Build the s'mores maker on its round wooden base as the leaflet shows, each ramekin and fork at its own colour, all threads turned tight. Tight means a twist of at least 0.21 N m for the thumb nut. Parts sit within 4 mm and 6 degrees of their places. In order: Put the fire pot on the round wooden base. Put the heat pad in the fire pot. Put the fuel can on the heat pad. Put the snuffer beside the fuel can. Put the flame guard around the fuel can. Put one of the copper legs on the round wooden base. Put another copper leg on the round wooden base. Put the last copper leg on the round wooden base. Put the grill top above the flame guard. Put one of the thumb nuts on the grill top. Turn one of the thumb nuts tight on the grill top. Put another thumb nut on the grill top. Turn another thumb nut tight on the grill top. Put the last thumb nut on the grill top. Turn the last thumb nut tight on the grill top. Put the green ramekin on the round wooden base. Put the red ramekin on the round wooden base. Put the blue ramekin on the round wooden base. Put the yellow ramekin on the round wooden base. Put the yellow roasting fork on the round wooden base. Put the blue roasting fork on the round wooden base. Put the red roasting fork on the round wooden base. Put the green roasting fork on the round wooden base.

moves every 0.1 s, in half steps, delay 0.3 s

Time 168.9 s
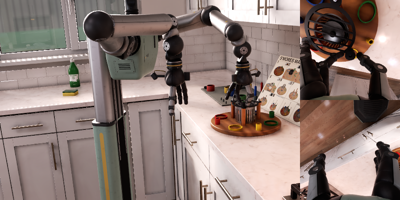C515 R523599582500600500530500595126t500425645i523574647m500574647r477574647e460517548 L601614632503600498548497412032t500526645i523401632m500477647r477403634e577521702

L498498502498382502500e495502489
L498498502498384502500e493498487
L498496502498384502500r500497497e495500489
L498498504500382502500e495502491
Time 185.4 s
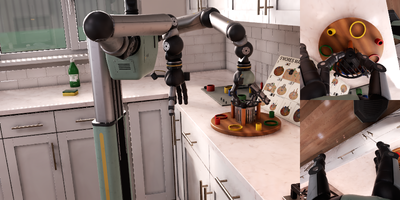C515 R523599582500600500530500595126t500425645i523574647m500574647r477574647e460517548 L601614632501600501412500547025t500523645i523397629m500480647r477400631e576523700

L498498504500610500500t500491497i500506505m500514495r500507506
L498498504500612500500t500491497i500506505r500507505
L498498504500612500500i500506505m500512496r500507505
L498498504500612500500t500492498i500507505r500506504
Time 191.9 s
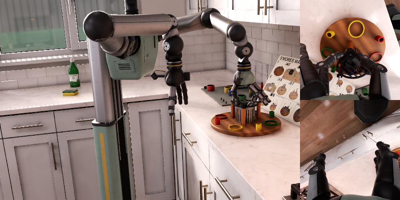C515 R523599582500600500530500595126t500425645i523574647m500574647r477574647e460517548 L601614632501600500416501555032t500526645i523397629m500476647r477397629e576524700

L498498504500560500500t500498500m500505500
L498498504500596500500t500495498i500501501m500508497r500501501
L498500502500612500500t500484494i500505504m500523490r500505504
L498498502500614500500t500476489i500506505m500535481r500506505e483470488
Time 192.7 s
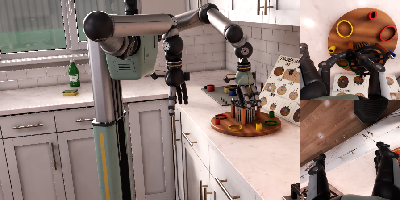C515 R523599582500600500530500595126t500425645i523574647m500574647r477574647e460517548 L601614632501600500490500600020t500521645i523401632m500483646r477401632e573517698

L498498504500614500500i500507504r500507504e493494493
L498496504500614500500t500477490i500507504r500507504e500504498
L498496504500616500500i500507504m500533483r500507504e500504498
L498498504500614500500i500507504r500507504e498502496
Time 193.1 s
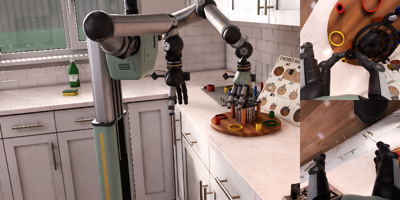C515 R523599582500600500530500595126t500425645i523574647m500574647r477574647e460517548 L601614632500600500570499571019t500520644i523408638m500483646r477408638e570511697

L498498504500614500500e498502496
L496498504500610500500t500478490i500504502m500532483r500504502e498502496
L496498504500606500500i500503501r500503501e496502496
L498498504500606500500e496500496
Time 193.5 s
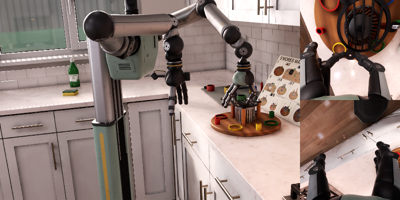C515 R523599582500600500530500595126t500425645i523574647m500574647r477574647e460517548 L601614632501600500600499492019t500520644i523416643m500483646r477417643e570511697

L498496504500574500500i500502501r500502501
L496496504500526500500
hold
hold
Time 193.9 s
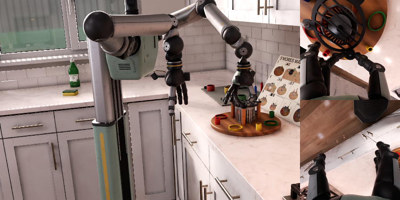C515 R523599582500600500530500595126t500425645i523574647m500574647r477574647e460517548 L601614632501600500561500421019t500520644i523421645m500483646r477421645e570510697

L498496504500534500500e504512500
L498496504500566500500e510522503
L498496504500576500500e512524503
L498498504500574500500e510522501
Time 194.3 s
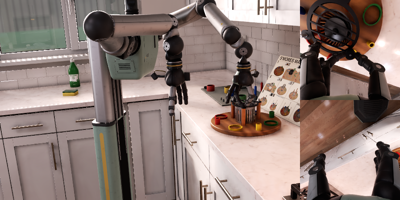C515 R523599582500600500530500595126t500425645i523574647m500574647r477574647e460517548 L601614632501600500552500414019t500520644i523422645m500483646r477422645e570510697

L498498504500548500500
hold
hold
L498496504500528500500
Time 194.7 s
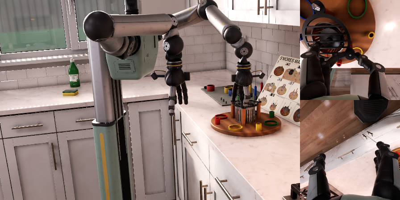C515 R523599582500600500530500595126t500425645i523574647m500574647r477574647e460517548 L601614632501600500501500400020t500520644i523422645m500483646r477422645e572514698

L498496504500556500500e498504496
L498496504500566500500
L498496504500564500500e502508500
L498496504500538500500
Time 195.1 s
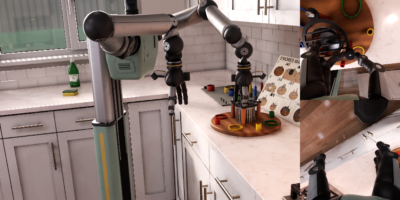C515 R523599582500600500530500595126t500425645i523574647m500574647r477574647e460517548 L601614632501600500486501401020t500520644i523422645m500483646r477422645e572513698

hold
L498496504498504500500
hold
hold
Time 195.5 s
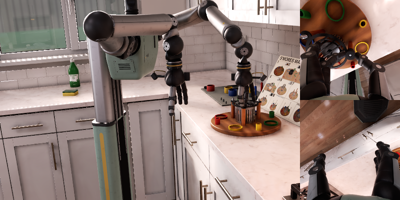C515 R523599582500600500530500595126t500425645i523574647m500574647r477574647e460517548 L601614632501600501448501414020t500520644i523422645m500483646r477422645e572514698

L498498504500516500500
L498498504500528500500
L498496504500520500500
hold
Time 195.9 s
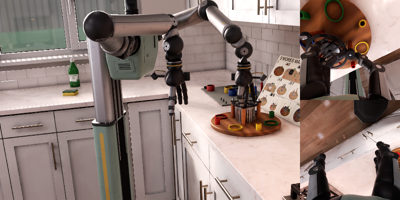C515 R523599582500600500530500595126t500425645i523574647m500574647r477574647e460517548 L601614632501600500448500415020t500520644i523422645m500483646r477422645e573514699

hold
hold
hold
L496496504
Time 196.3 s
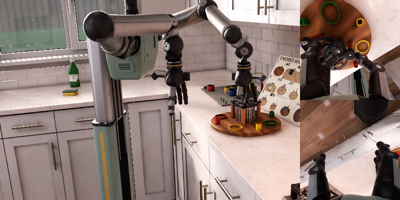C515 R523599582500600500530500595126t500425645i523574647m500574647r477574647e460517548 L601614632501600500438501421020t500520644i523422645m500483646r477422645e572513698

L495496506
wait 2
Lt500488496m500518493
Lt500501500m500501500
Lm500499500
hold
Lt500500499
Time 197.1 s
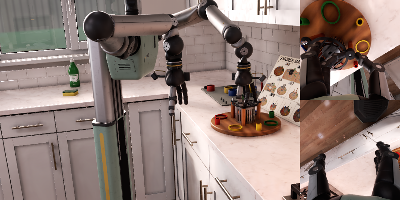C515 R523599582500600500530500595126t500425645i523574647m500574647r477574647e460517548 L601614632501600500438501421021t500521645i523422645m500482646r477422645e572513698

Lt500501500m500500499
Lt500504500i500498499m500496500r500498499
Lt500508500i500487493m500491500r500487493
Li500486492m500492500r500482489
Lt500503500i500486492m500496500r500482488
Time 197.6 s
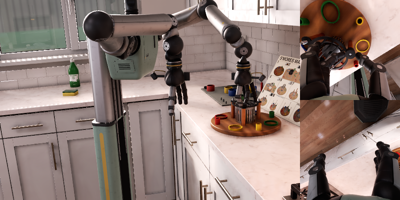C515 R523599582500600500530500595126t500425645i523574647m500574647r477574647e460517548 L601614633501600500437501422025t500523645i523422645m500480647r477422645e572513699

Li500488491r500488491
Li500490492r500492494
Li500493494r500495496
Li500495496
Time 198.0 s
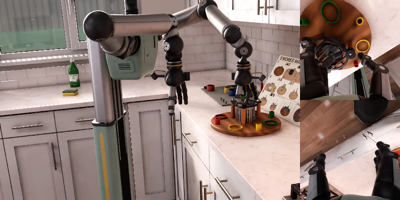C515 R523599582500600500530500595126t500425645i523574647m500574647r477574647e460517548 L601614633501600500437501422040t500530645i523409638m500473646r477407636e572513699

Lr500499499
hold
hold
hold
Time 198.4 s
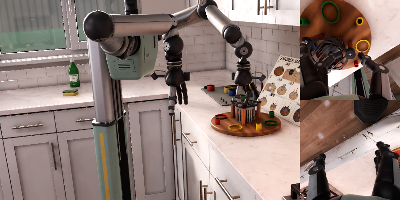C515 R523599582500600500530500595126t500425645i523574647m500574647r477574647e460517548 L601614633501600500437501422039t500529645i523397629m500473646r477398630e572513699

hold
hold
L498500502
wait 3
L498474516500490500500t500502500m500498500
L499452532500480500500
L508454555500472500500
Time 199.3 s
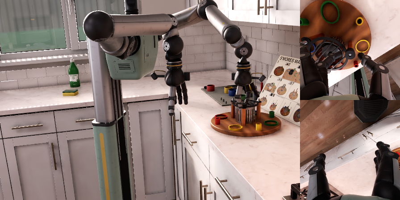C515 R523599582500600500530500595126t500425645i523574647m500574647r477574647e460517548 L601614632501600500437501422039t500529645i523397629m500473646r477398629e572513698

L521468572500466502500
L536478586500462502500
L541488591500460500500
L543498593500462500500
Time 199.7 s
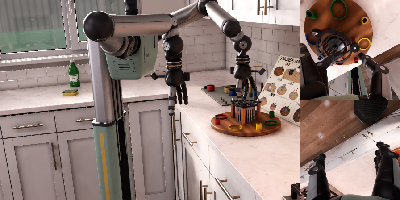C515 R523599581500600500530500595126t500425645i523574647m500574647r477574647e460517548 L601607638501600500448501414042t500531645i523397629m500471647r477398629e574508705

L541502589502464500500
L536504578502468500500
L530504563500476500500
L516502538500486500500
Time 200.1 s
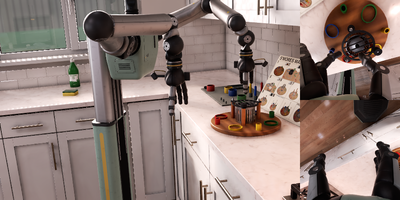C515 R523599582500600500530500595126t500425645i523574647m500574647r477574647e460517548 L610604658500600500476500403042t500531645i523397629m500471647r477398629e580506723

hold
hold
hold
hold
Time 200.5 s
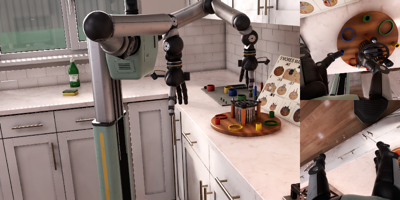C515 R523599582500600500530500595126t500425645i523574647m500574647r477574647e460517547 L617606671500600500494500400042t500531645i523397629m500471647r477398629e583508733

hold
B499497503
B496486510
B492471520
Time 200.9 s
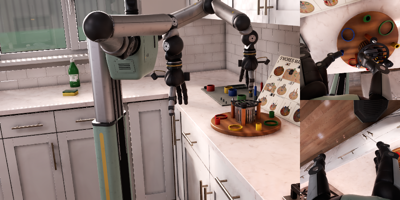C515 R523599581500600500530500595126t500425645i523574647m500574647r477574647e460517547 L617605670500600500494500400042t500531645i523397629m500471647r477398629e583508733

B488459528
B486452532
B487452532
B489457529
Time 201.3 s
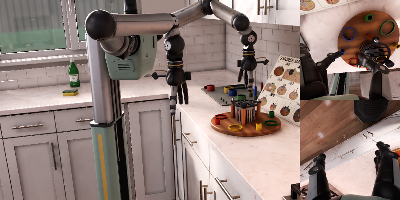C515 R524598580500600500527500596126t500425645i523574647m500574647r477574647e461517542 L615606672500600500498500400042t500531645i523397629m500471647r477398629e578508731

L505502507500500500500 B491469522
B495483513
hold
hold
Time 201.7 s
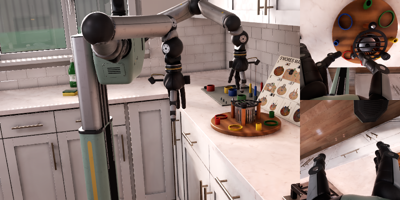C515 R522599564501600501518499598126t500425645i523574647m500574647r477574647e464517524 L604605664501600501507501400042t500531645i523397629m500471647r477398629e563508723

hold
hold
hold
hold
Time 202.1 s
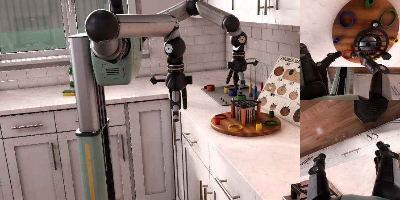C515 R523598564500600500516500599126t500425645i523574647m500574647r477574647e466516521 L603606666500600500509500400043t500531645i523397629m500471647r477398629e560508722

hold
hold
hold
hold
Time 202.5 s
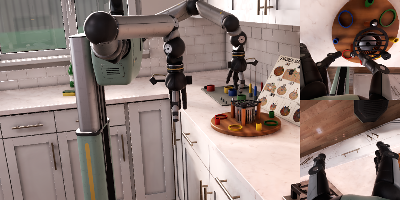C515 R523599563500600501516499599126t500425645i523574647m500574647r477574647e465517520 L603605665501600501509501400043t500531645i523397629m500471647r477398629e560507721

L502508532500488500500
L510518565500474500500
L519526596498462500500
L522532615498456500500
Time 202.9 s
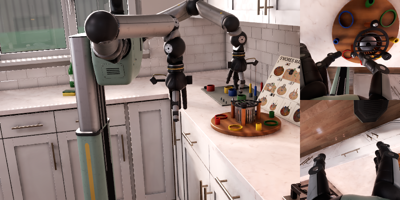C515 R523598564500600500516500599126t500425645i523574647m500574647r477574647e465517520 L603605666500600501509501400043t500531645i523397629m500471647r477398629e560508722

L522536623500450500500
L523536621500446500500
L523534619500442500500
L524534618500442500500
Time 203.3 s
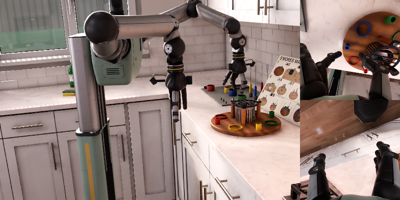C515 R523599563500600500516500599126t500425645i523574647m500574647r477574647e465517520 L607611684500600500535500406043t500531645i523397629m500471647r477398629e560512736

L526530618500442500500e487528550
L529530623500442500500e488538547
L531526621500444498500e489544543
L531524619500446498500
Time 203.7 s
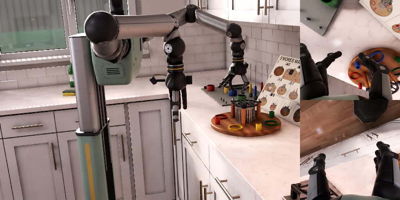C515 R523599564500600500516500599126t500425645i523574647m500574647r477574647e465517520 L613619710500600499571500430043t500531645i523397629m500471647r477398629e557519752

L536524619500450500500
L536528610500456500500
L531528590502462499500
L523524564502472499500
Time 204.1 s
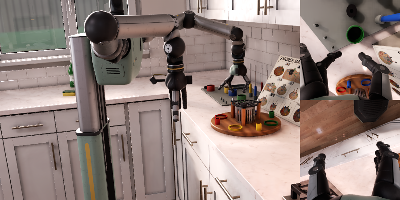C515 R523598564500600500516500599126t500425645i523574647m500574647r477574647e465517520 L620625737500600499594499467043t500531645i523397629m500471647r477398629e554527762

L512512532502486500500
hold
hold
hold
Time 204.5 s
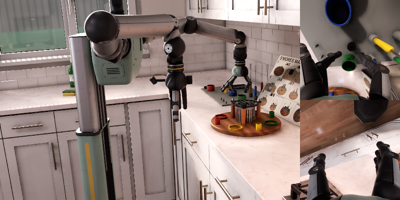C515 R523598564500600500516500599126t500425645i523574647m500574647r477574647e465517520 L627632757500600499600500495043t500531645i523397629m500471647r477398629e556535760

L496498501500500498500
hold
L498508500
L499522496
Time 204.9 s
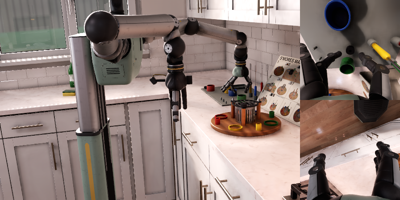C515 R523598564500600500516500599126t500425645i523574647m500574647r477574647e465517520 L628632758500600500600500496043t500531645i523397629m500471647r477398629e557535759

L497530495
L499528498
L498522500
L496508501
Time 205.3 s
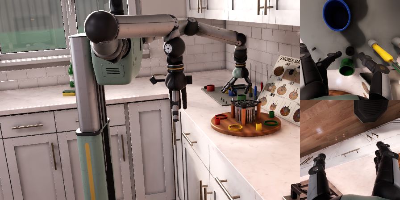C515 R523598564500600500516500599126t500425645i523574647m500574647r477574647e465517520 L628635758500600500600500496043t500531645i523397629m500471647r477398629e557537759

L496500501
hold
hold
hold
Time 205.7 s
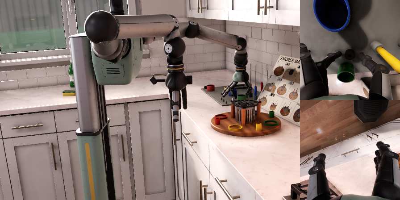C515 R523598564500600500516500599126t500425645i523574647m500574647r477574647e465517520 L628639758500600500600500496043t500531645i523397629m500471647r477398629e558540758

hold
L497498497
hold
L497498497
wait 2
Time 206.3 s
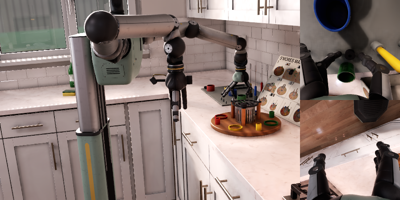C515 R523598564500600500516500599126t500425645i523574647m500574647r477574647e465517520 L628639758500600500600500496043t500531645i523397629m500471647r477398629e558540758

Lt500499500m500501500
Lt500496500m500505500
Lt500492500m500508500
Lt500490500m500505500
Lt500495500m500505500
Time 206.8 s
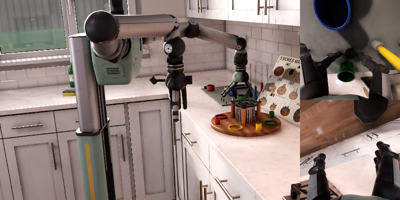C515 R523598564500600500516500599126t500425645i523574647m500574647r477574647e465517520 L628639757500600500600500496042t500531645i523397629m500471647r477398629e558540758

Lt500495500m500504500
Lt500496499m500508498r500501501
Lt500499500m500501500r500499500
Lt500498499m500503499
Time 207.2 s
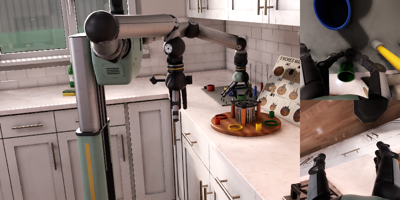C515 R523598564500600500516500599126t500425645i523574647m500574647r477574647e465517520 L628639757500600500600500496027t500523645i523397629m500478647r477398629e558540758

Lt500493498i500503502m500510497r500502502
Lt500489496i500506505m500516494r500506505
Lt500490497i500506505r500508507
Li500506505m500514495r500507506
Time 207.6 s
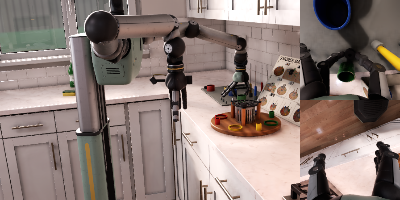C515 R523598564500600500516500599126t500425645i523574647m500574647r477574647e465517520 L628639757500600500600500496023t500521645i523398629m500480646r477398629e558540758

Lt500492498i500506505m500513496r500506505
Li500507505m500512496r500506504
L496496501500498500500t500493498i500507505m500511497
L493476496500484500500i500504503m500510497r500503502
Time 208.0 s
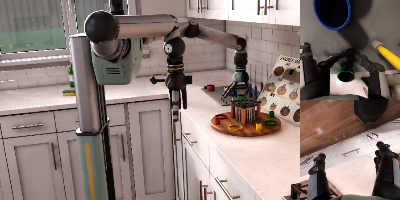C515 R523598564500600500516500599126t500425645i523574647m500574647r477574647e465517520 L628639757500600500600500496021t500520644i523405635m500482646r477405636e558540758

L488452489500466500500t500494498i500504502r500505503
L483440479500452500500t500495498i500501501m500509497
L480440466500440500500t500495499m500508498r500503502
L479452451500430500500i500501501r500502501
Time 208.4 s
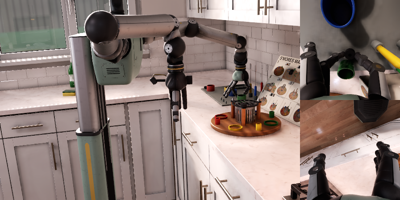C515 R523599564500600500516500599126t500425645i523574647m500574647r477574647e465517520 L627636757500600500600500505021t500520644i523411640m500481646r477411640e557539759

L479464435500422502500t500496499i500499499m500507498e501482494
L480478423500420502500i500497498r500499499e509478480
L481486411500416502500t500497499i500496497m500506498r500499499e513484472
L481490404500412502500i500494496m500505498e518486463
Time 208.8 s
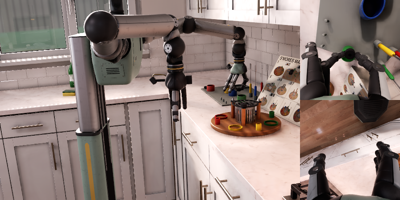C515 R523598564500600500516500599126t500425645i523574647m500574647r477574647e465517520 L623625748501600500586499551022t500521645i523412641m500481647r477415642e554534764

L483488403500414502500i500495496m500504498r500498499e519488459
L485486395498412500500t500497499i500494496m500504499r500497498e520488454
L487484396498412500500t500496499m500506498r500497498e523488444
L493480391498410501500t500495499i500497498m500508498r500500499e523486434
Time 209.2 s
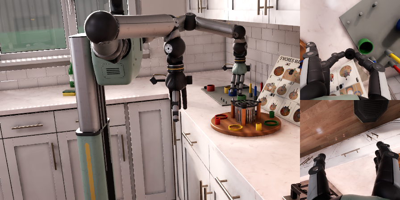C515 R523598564500600500516500599126t500425645i523574647m500574647r477574647e465517520 L620622728500600500538500593022t500521645i523410639m500481646r477415642e556529760

L497476392498412500500t500495498i500500499r500503502e520480431
L499472392498414500500i500501501r500505503e517478426
L500470397498414500500i500501501e516486421
L505470400498414500500t500496499i500504502m500507498r500502501e514490413
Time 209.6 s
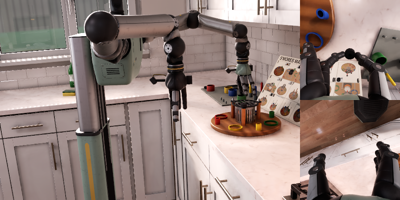C515 R523598564500600500516500599126t500425645i523574647m500574647r477574647e465517520 L618619704500600499472501596022t500521645i523407637m500481646r477413640e560526749

L509470401499416498500i500501500e510490405
L510472405499418498500i500501500m500508498e504492402
L509476409499420498500i500503502e499496399
L509484418499428498500i500505503m500507498e495504398
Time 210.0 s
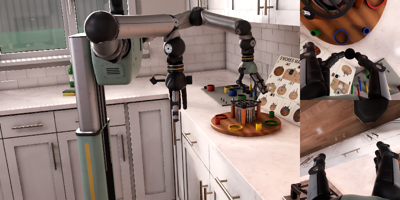C515 R523599563500600500516500599126t500425645i523574647m500574647r477574647e465517520 L619612680502600498419503559022t500520644i523411640m500481646r477417643e563522731

L510490422500434498500
L508500436500444498500t500496499i500502501m500506498r500498499
L505506450499456498500i500499499m500505498r500497498
L501506473499474498500t500497499i500498498r500496497
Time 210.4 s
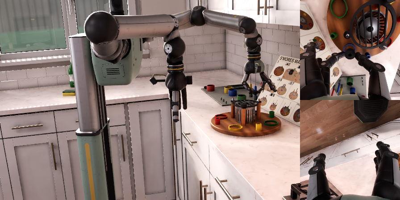C515 R523599563500600500516500599126t500425645i523574647m500574647r477574647e465517520 L622608660504600500400504505022t500521645i523414641m500481647r477417643e563520710

L497502495i500497498r500496497
Lt500496499i500497498
Lt500495499i500499500m500507498r500499500
Li500502501m500508498r500502502
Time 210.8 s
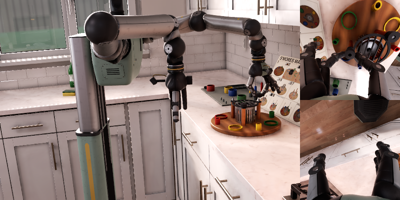C515 R523599563500600500516500599126t500425645i523574647m500574647r477574647e465517520 L623609650505600501403505478022t500521645i523414640m500481646r477414641e561526694

Li500504502r500503502
L497498503m500507498r500504502
L497498505t500496498i500501501m500506498r500502501
Lt500497499i500498499m500505499r500499499
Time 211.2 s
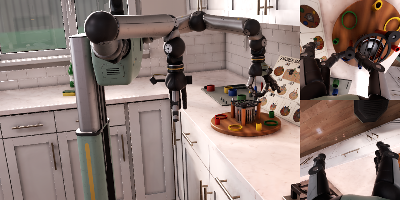C515 R523599564500600500516500599126t500425645i523574647m500574647r477574647e465517520 L623609651505600501403505478022t500521645i523413640m500481646r477412640e561526694

L497498505500498500500i500496498m500504499r500496498
Li500496497r500495497
Li500496498r500495497
L495500505i500497498
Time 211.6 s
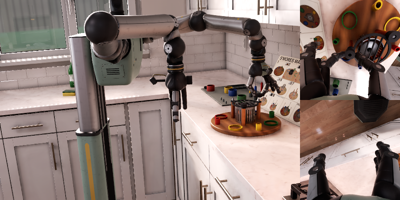C515 R523599563500600500516500599126t500425645i523574647m500574647r477574647e465517520 L623609651505600501403505478022t500521645i523414641m500481647r477415641e561526695

L493504511
L493504513t500498499i500498499r500498499
hold
hold
